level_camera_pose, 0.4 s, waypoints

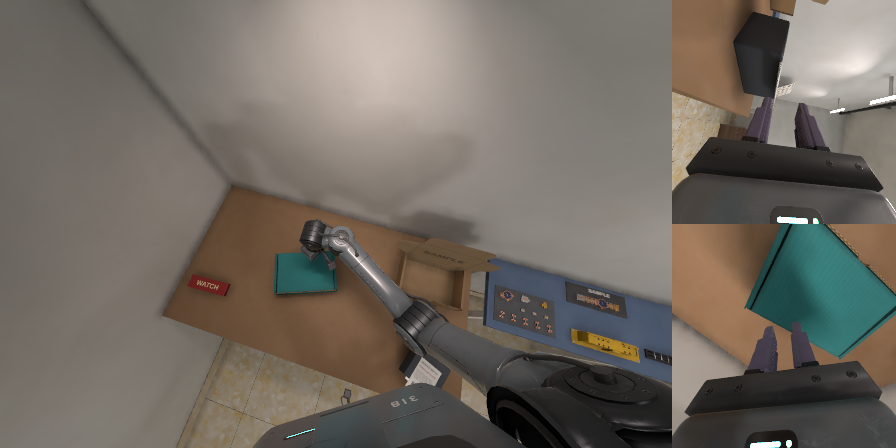R -68 820 207, -3 100 1, -70 -1 -72, 24. L 191 877 -275, 92 3 39, 2 -100 4, 34. Base. Camera 969, 0 93 36, 100 0 0
R483705302497600501430499428024 L548719181592503539502400504034 B500500500

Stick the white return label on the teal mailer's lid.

R481705303500600500434500425024 L550724183594500535500400500034
